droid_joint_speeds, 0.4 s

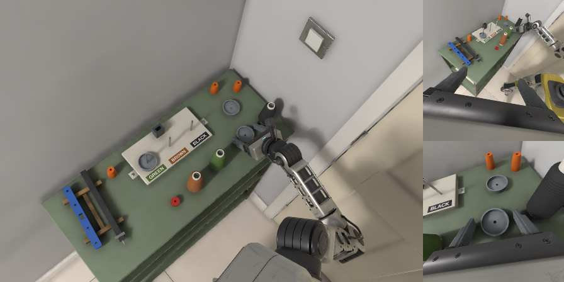R joints -41 14 56 118 -136 49 -3, 225 -587 18, 64 -44 -64, -57 -82 0, 82. L joints 56 37 -30 108 -76 89 -28, 409 73 278, -5 -79 -62, -100 3 4, 110. Torso joints 437. Camera 270 7 1179, 4 -41 -91, -94 -31 10

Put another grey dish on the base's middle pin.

[0.00, 0.00, 0.00, 0.00, 0.00, 0.00, 0.00, 0.54, 0.00, 0.00, 0.00, 0.00, 0.00, 0.00, 0.00, 0.00, 0.000]
